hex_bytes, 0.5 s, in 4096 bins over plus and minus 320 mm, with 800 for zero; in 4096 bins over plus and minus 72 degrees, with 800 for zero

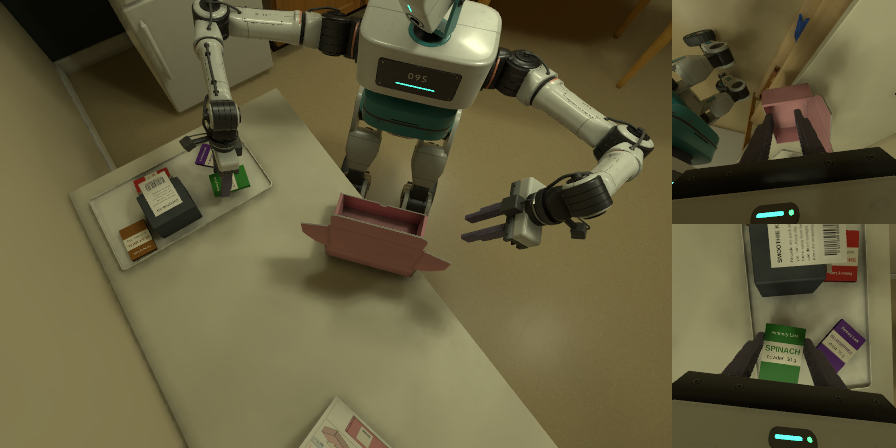R -301 965 526, -25 96 -10, -36 1 93, 69. L 311 815 330, -44 89 14, -29 0 -96, 37. Base. Camera 1808, 1 92 38, 100 -1 0

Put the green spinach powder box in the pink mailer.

70F6A66248457FC7027DE7B386C76394865D279B61800800800
